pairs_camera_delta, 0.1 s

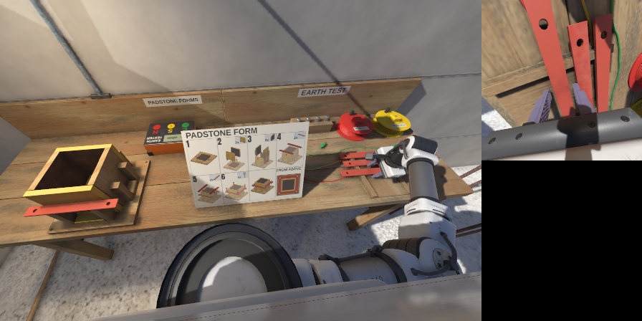R 560 41 732, 11 35 93, -9 -93 36, 41. Base. Camera 648, 0 -60 -80

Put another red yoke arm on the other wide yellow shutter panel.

position x=+6 y=+4 z=+11 rotation rx=+0.1 ry=+0.2 rz=-0.1 | base forward=+0 left=+0 turn_left=+0.0
